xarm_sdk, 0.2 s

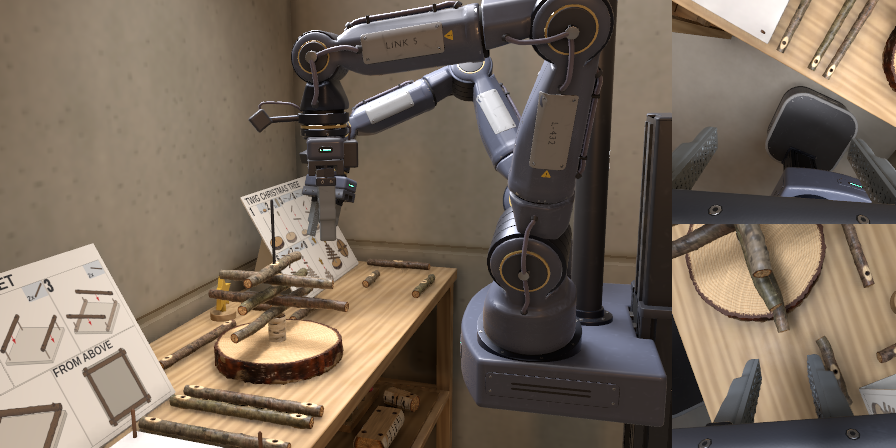R 511 -168 216, 13 34 -93, 94 -35 0, 38. L 331 330 342, 0 0 -100, 34 -94 0, 110. Base. Camera 29 1238 535, 30 -93 -20, -95 -30 -2
right.set_servo_cartesian([510.7, -168.4, 216.4, 179.9, -21.2, 69.4])
right.set_gripper_position(296)
left.set_servo_cartesian([331.0, 329.5, 342.2, -180.0, 0.1, 19.8])
left.set_gripper_position(850)
base.move(0.0, 0.0, 0.0)

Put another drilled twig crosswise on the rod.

right.set_servo_cartesian([500.9, -224.0, 207.7, 179.9, -21.2, 62.4])
right.set_gripper_position(551)
left.set_servo_cartesian([330.9, 329.3, 342.4, -179.9, 0.0, 19.8])
base.move(-0.1, 0.0, 0.0)
